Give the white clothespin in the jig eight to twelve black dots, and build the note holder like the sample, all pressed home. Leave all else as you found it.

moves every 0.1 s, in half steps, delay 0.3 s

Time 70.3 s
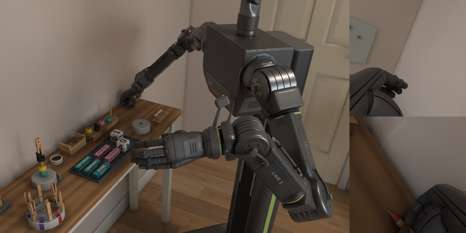C530 R448714645504599515404500527000t515528591i516546592m505536561r492534554l482533548e521617634 L492601399424537554562517576081t513510603i518411604m503411605r489410602l476412586e588645409

Rt500494500i499509500m500500501r500500501l500500501
R502498500t500496499
Rr500500501
Rr500500501
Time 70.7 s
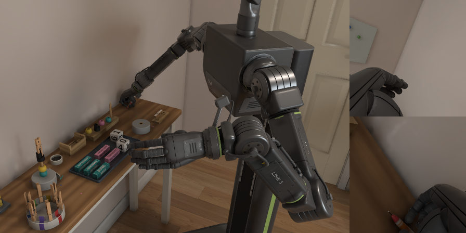C530 R448714645504599515404500527006t515525591i515551592m505536561r492534554l482533548e521617634 L492601399424537554563517576081t513510603i518411604m503411605r489410602l476412586e588645409

Ri499500499
R502498500m500500501
R502490500
R500480500l500499501
R500464500
R500450500
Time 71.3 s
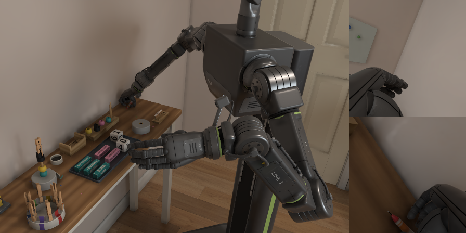C530 R448713645504599515404500527011t515522590i514557591m505536562r492534555l482533549e521617634 L492601399424537554563517576081t513510603i518411604m503411605r489410602l476412586e588645409

R501448494496504503500e514464512
R500460488489510510500e542498508
R500470484482516519500e569534502
R499474482477520525500e584564492
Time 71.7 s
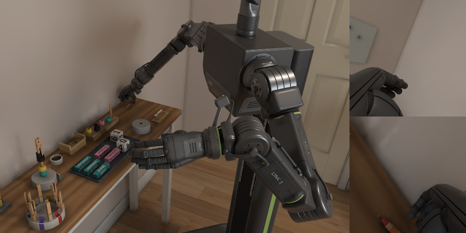C530 R447707645504599515404499527011t515522590i514557591m505536563r492534555l482532550e521612636 L492601399424537554562517576081t513510603i518411604m503411605r489410602l476412586e588645409

R501476478474524528500e587572484
R500476474472524530500
R500476474472524530500
R498476474470522530500
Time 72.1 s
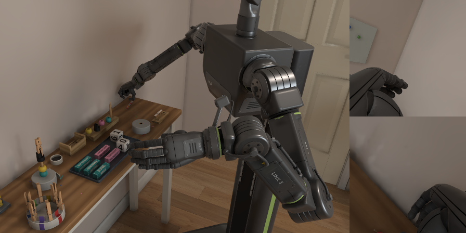C530 R447702641494600505407493536011t515522590i514557591m505536563r492534555l482532550e530615636 L492601399424537554563517576081t513510603i518411604m503411605r489410602l476412586e588645408

R498476474468518531500
R498476474466512531500
R499476476464506529500
R499478476462502530500
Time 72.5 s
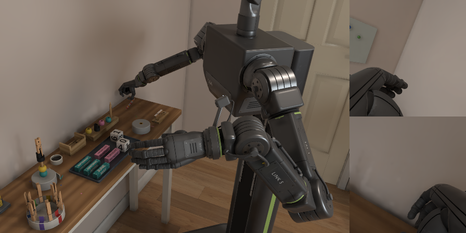C530 R446697636476596490416484551011t515522590i514557591m505536563r492534555l482532550e543626632 L492601399424537554562517576081t513510603i518411604m503411605r489410602l476412586e588645409

R497480476459500528500
R497484476459500528500
R497488476459498528500
R498492474461498528500
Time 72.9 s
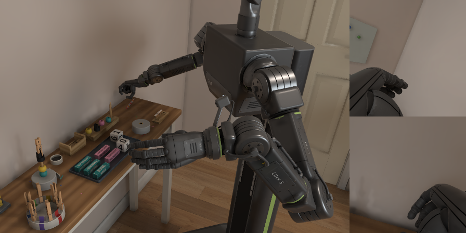C530 R444693631458586471421481558011t515522590i514557591m505536563r492534555l482532550e549630629 L492601399424537554562517576081t513510603i518411604m503411605r489410602l476412586e588645408

R498496474461498526500
R496496474459500524500
R494498473457500522500e487514496
R494498471456498520500e483516494
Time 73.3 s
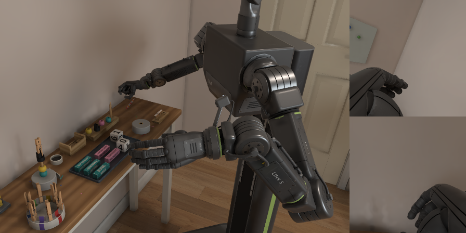C530 R443691626445569453424482562011t515522590i514557591m505536563r492534555l482532550e551631628 L492601399424537554563517576081t513510603i518411604m503411605r489410602l476412586e588645409

R496498468456498518500e481514495
R496496468456496516500e477512495
R491500465456498514500e475518493
R486506460458496514500e472526488
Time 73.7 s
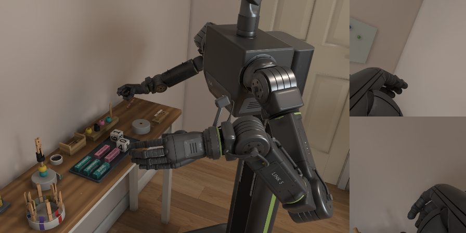C530 R442690621437547437425488566011t515522590i514557591m505536563r492534555l482532550e549633627 L492601399424537554563517576081t513510603i518411604m503411605r489410602l476412586e588646408

R482510458467498511500
R481512464
R485510476
R492506489498500500500
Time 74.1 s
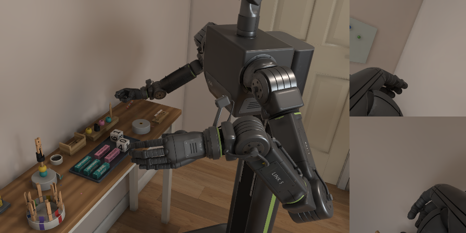C530 R440689614435523427425498566011t515522590i514557591m505536563r492534555l482532550e544636626 L492601399424537554562517576081t513510603i518411604m503411605r489410602l476412586e588646408

R497502496
hold
hold
hold
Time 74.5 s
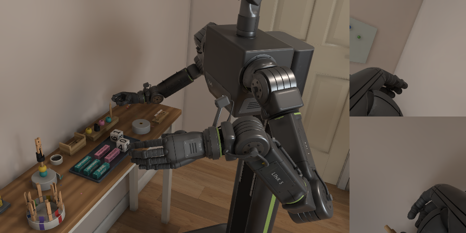C530 R437691610435517426425500566011t515522590i514557591m505536563r492534555l482532550e541640624 L492601399424537554562517576081t513510603i518411604m503411605r489410602l476412586e588646408

hold
R502500502
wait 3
R493506493
R486512484
R476518473
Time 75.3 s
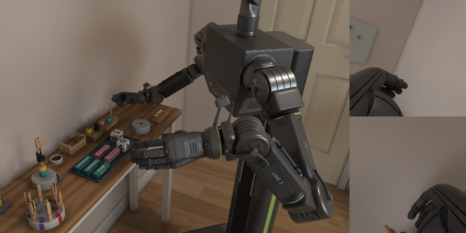C530 R437691611435517426425500566011t515522590i514557591m505536563r492534555l482532550e541640624 L492601399424537554562517576081t513510603i518411604m503411605r489410602l476412586e588646408

R473522467
R478518473
R485512482
R495506491
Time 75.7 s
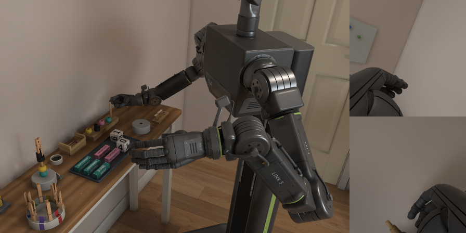C530 R434693608435517426425500566011t515522590i514557591m505536563r492534555l482532550e539643622 L492601399424537554562517576081t513510603i518411604m503411605r489410602l476412586e588646408

hold
hold
hold
Rt500502500i500498500
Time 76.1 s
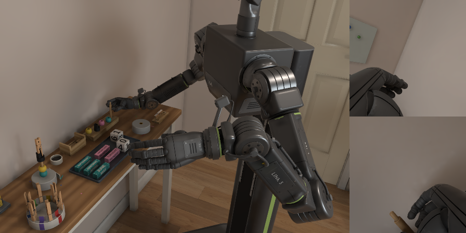C530 R431695604435517426425500566011t515522590i514557591m505536563r492534555l482532550e536646620 L492601399424537554563517576081t513510603i518411604m503411605r489410602l476412586e588646408

Rt500505500i501495500
hold
Ri501495500
Ri500495500
Rt500501500
Rt500502500
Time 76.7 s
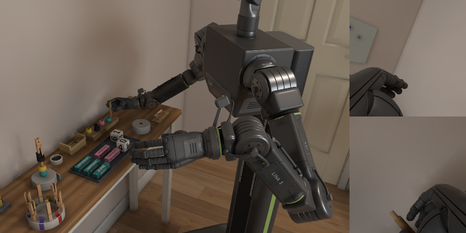C530 R431695604435517426425500566006t515526590i515553591m505536563r492534555l482532550e536646620 L492601399424537554562517576081t513510603i518411604m503411605r489410602l476412586e588646408

Rt500502500i500499500
Rt500503498i501496498
Rt501511494i502488493m500500498r500500498l500501498
Rt502517490i504483489m500500497l501500498
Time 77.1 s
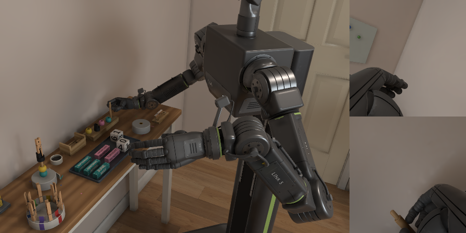C530 R431695604435517426425500566002t515528590i515549592m505536563r492534555l482532550e536646620 L492601399424537554562517576081t513510603i518411604m503411605r489410602l476412586e588646408

R502492500t502515491i502485490r500500497l501500498
R502482500t502514492i501487492m500500497l501500498
R502466502t502511494i501490494m500500497r500500498
R502452500t502508495i501492496r500500498l500500498
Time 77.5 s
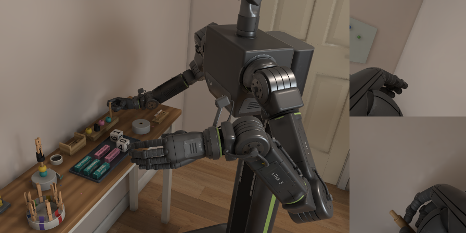C530 R431695604435517426425500566000t515529590i518547591m505536561r492534554l482533549e536646620 L492601399424537554562517576081t513510603i518411604m503411605r489410602l476412586e588646408

R502440500t501506497i500495498m500500497r500500498l500500498
R506438497t501504497i499496498r500500498
R531454490t501503498i501498499m500500498r500500498l500501498
R562476479i500498499m500501499r500501499l500501499
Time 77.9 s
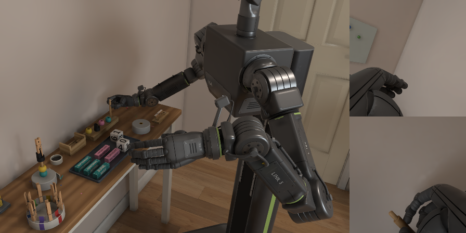C530 R431691604435518426425500566000t515529591i518546591m505536557r492534551l483533547e539644621 L492601399424537554563517576081t513510603i518411604m503411605r489410602l476412586e588646408

R593490469t501502499i500499499m500501501l500501500
R610496462t500502499m500500502r500501501l500500501
R617498459500498502500m500500503r500500502l500500502
R619498459t500503499i500498499
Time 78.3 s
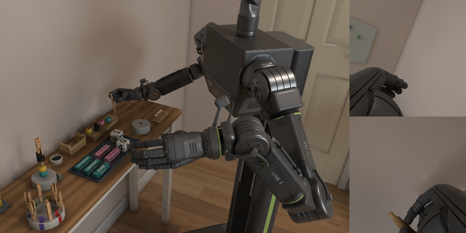C530 R436683603435518426425500566001t515528590i516547592m505537555r492534549l482534544e546641623 L492601399424537554563517576081t513510603i518411604m503411605r489410602l476412586e588646408

R614504462t500504499i500497499m500501500
R602508465t500504498m500500498r499501499l500500499
R569516476i501496498
R535520487i501496498r500501498l500501498
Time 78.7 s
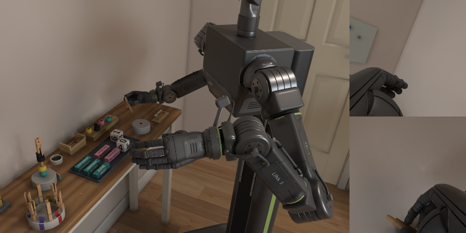C530 R455682596435518426425500566001t515529590i516547591m505537557r492534551l482534546e564639618 L492601399424537554562517576081t513510603i518411604m503411605r489410602l476412586e588646408

R510518497t501503499
Rl501500500
R500504500i500497499m500500501r500500501
Rt500502499i500498499l500499501
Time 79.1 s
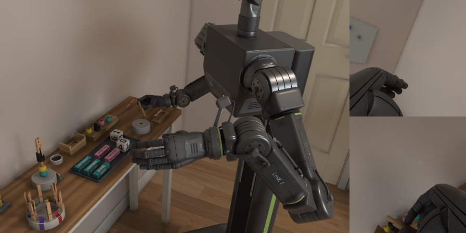C530 R468684591435518426425500566000t515529590i516547592m505537556r491535550l482534545e574636614 L492601399424537554562517576081t513510603i518411604m503411605r489410602l476412586e588646408

Rm500500502r500499502l500499502
Rm500500502r500499502
R500500500495504505500t500501499i500499499m500500502r500499502
R500500502490508512500t500501500m500500502l500500501
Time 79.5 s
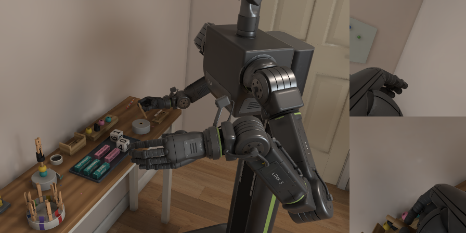C530 R469686590435518426425500566001t515529590i515547592m505537556r492535550l482534545e573637614 L492601399424537554562517576081t513510603i518411604m503411605r489410602l476412586e588646408

R502502502482514519500m500500502r500500501l500500501
R502502500479518525500t500503499i500498499
R502502500476522528500i500497499m500500499
R502502498476522528500r500500499l501500499
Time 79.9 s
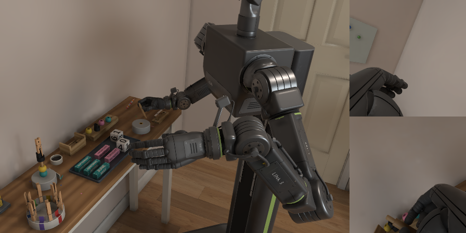C530 R469685590433514427426499567001t515528590i515547592m505537558r492534552l482533547e574638613 L492601399424537554562517576081t513510603i518411604m503411605r489410602l476412586e588646408

R502502498474522528500
R502500498476520528500t500502499i500498499
R500502500479516523500
R500500500484512516500m500500501l500500501
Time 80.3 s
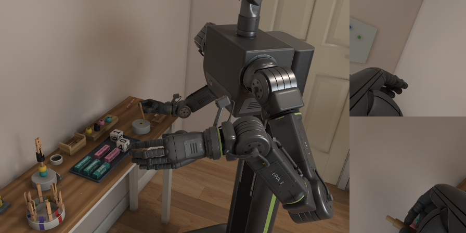C530 R469685591425494435435498576000t515529591i515547592m505536558r492534552l482533547e574645605 L492601399424537554562517576081t513510603i518411604m503411605r489410602l476412586e588646408

R500500500491508509500t500501499i500499499r500500501
hold
Rm500500501r500500501l500500501
Rt500502499i500498499
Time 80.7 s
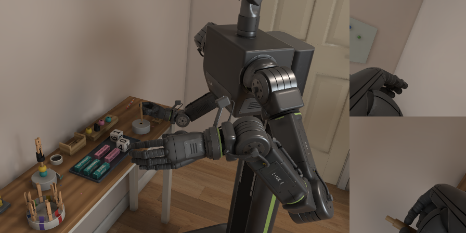C530 R469685591421475445443499582000t515529591i515547592m505536558r492534552l482533547e572652598 L492601399424537554562517576081t513510603i518411604m503411605r489410602l476412586e588646408

Rt500504499i500497499
Rm500500498r500500498l500501498
hold
R500502502t501503499
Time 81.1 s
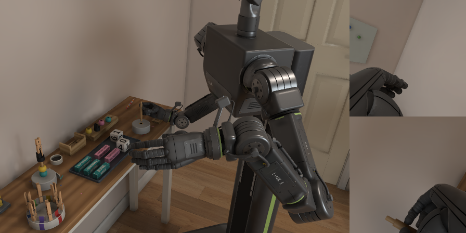C530 R469684591420472446445499583001t515528590i515547592m505536559r492534553l482533548e572653596 L492601399424537554562517576081t513510603i518411604m503411605r489410602l476412586e588646408

R498502502t501502499
Ri500498499
Rt500501499m500500501r500500501l500499501
R500500502
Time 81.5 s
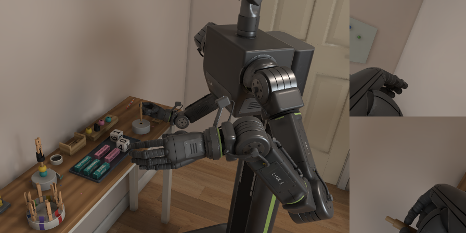C530 R469684591420472446445499583000t515529591i515547592m506536558r492534551l482534546e572653597 L492601399424537554562517576081t513510603i518411604m503411605r489410602l476412586e588646408

Rm500500502r500500502
Rl501500501
R500502500t500501500
R500506500m500500501l500500501
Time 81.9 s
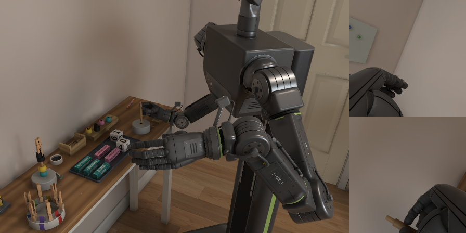C530 R468685591420472446445499583000t515528591i515547592m506536558r492534552l482533547e572653597 L492601399424537554562517576081t513510603i518411604m503411605r489410602l476412586e588646408

R500510498r500500501l500500501
R500512498
R500514500
R500514500m500500501
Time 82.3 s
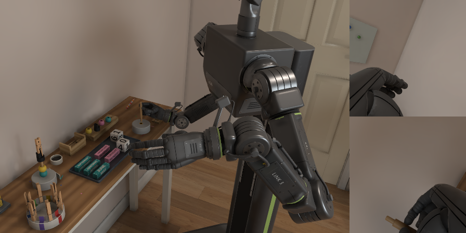C530 R468685591420472446445499583001t515528591i515547592m506536560r492534553l482533548e572653597 L492601399424537554562517576081t513510603i518411604m503411605r489410602l476412586e588646408

R500514502
R500510502
R500508502i500499500
hold
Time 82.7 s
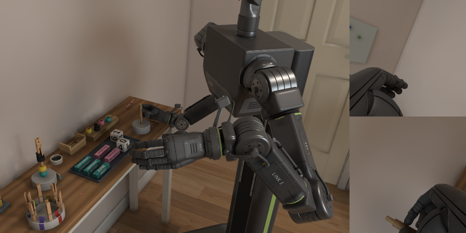C530 R468687590420472446445499583000t515528591i515547592m506536560r492534554l482533549e571654596 L492601399424537554562517576081t513510603i518411604m503411605r489410602l476412586e588646408

hold
Ri500499499
hold
hold
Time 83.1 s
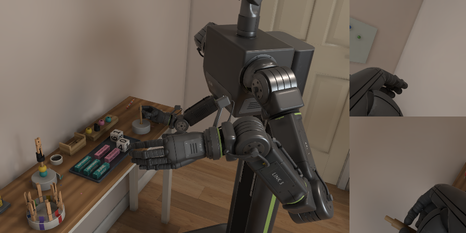C530 R468689590420472446445499583000t515528591i515547592m506536561r492534554l482533549e570655596 L492601399424537554562517576081t513510603i518411604m503411605r489410602l476412586e588646408

hold
Rt501500500i500500501
Rt500499500i500501500
Rt500498500i500502500
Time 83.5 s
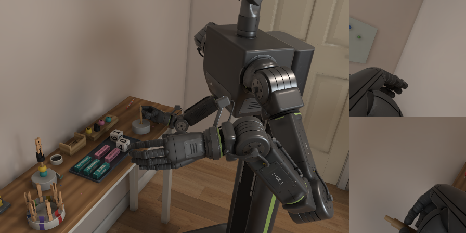C530 R468689590420472446445499583000t515528591i515547592m506536561r492534554l482533549e570655596 L492601399424537554562517576081t513510603i518411604m503411605r489410602l476412586e588646408

Rt499496500i499506500
Rt499491500i499511499m500500501r500500501l500500501
hold
Rt499496500
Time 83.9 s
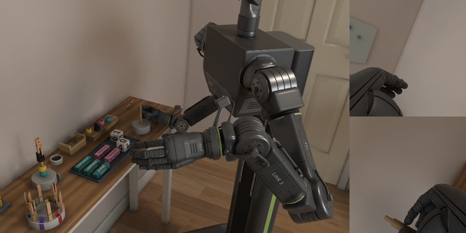C530 R468689590420472446445499583002t515527591i515548592m506536561r492534554l482533549e570655596 L492601399424537554562517576081t513510603i518411604m503411605r489410602l476412586e588646408

Rl500500501
Rr500500501
R507496505
R518490514
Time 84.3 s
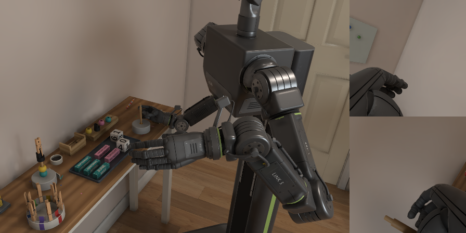C530 R468689590420472446445499583014t514520591i515558591m506536562r492534555l482533549e570655596 L492601399424537554562517576081t513510603i518411604m503411605r489410602l476412586e588646408

R529486522
R534484526
R529476522
R518462514
R507462505
